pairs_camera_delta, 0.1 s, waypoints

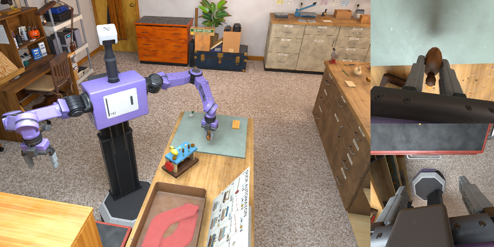R -605 175 1175, 1 83 56, -100 0 2, 94. L 150 82 1718, 1 83 56, 91 23 -35, 29. Base. Camera 1130, -1 -83 -56

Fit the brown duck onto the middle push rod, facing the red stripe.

R: position x=+0 y=+0 z=+0 | L: position x=-32 y=-7 z=-15 rotation rx=+0.1 ry=+13.2 rz=+8.9 grip=-10 | base forward=+0 left=+0 turn_left=+0.0
